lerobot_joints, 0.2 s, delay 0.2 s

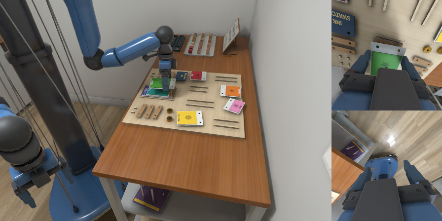R joints -7 9 105 0 -114 7, 474 -166 90, 0 0 -100, 0 -100 0, 94. L joints 50 -8 121 0 -113 -8, 270 440 76, 0 0 -100, 66 -75 0, 89. Torso joints 730. Base. Camera 940 -117 626, -60 48 -64, 66 75 -5
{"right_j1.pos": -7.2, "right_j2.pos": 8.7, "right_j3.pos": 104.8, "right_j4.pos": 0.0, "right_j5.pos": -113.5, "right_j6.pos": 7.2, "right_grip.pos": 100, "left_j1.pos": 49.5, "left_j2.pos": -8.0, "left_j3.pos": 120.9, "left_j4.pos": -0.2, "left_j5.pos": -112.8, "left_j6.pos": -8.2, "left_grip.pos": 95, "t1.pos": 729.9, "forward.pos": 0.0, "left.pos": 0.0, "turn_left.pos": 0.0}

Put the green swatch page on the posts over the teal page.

{"right_j1.pos": -7.2, "right_j2.pos": 8.7, "right_j3.pos": 104.8, "right_j4.pos": 0.0, "right_j5.pos": -113.5, "right_j6.pos": 7.2, "right_grip.pos": 100, "left_j1.pos": 49.4, "left_j2.pos": -8.8, "left_j3.pos": 120.8, "left_j4.pos": -0.3, "left_j5.pos": -112.0, "left_j6.pos": -13.6, "left_grip.pos": 90, "t1.pos": 729.9, "forward.pos": -0.1, "left.pos": 0.1, "turn_left.pos": 0.0}
